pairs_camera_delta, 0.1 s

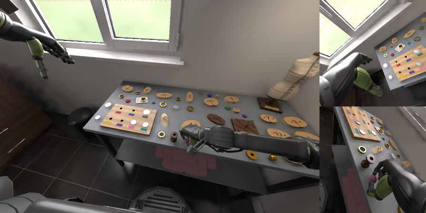R 135 180 543, -1 71 70, -48 -62 62, 12, tips 18 27 107, 18 65 108, 6 44 65, -10 41 57, -21 40 52. L -363 -141 383, 0 71 70, -13 70 -71, 96, tips 15 12 123, 21 -106 124, 4 -106 125, -13 -107 122, -28 -104 102. Base. Head 7 45. Camera 530, 0 -71 -70

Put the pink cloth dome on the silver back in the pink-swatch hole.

R: position x=-16 y=-30 z=-20 rotation rx=+0.0 ry=-0.8 rz=-0.9 grip=-12 thumb thumb_x=+0 thumb_y=+3 thumb_z=-2 index index_x=+1 index_y=-6 index_z=-2 middle middle_x=+0 middle_y=+1 middle_z=-2 ring ring_x=-1 ring_y=+1 ring_z=-1 little little_x=+0 little_y=+0 little_z=+0 | L: position x=+0 y=+0 z=-1 | base forward=+0 left=+0 turn_left=+0.0
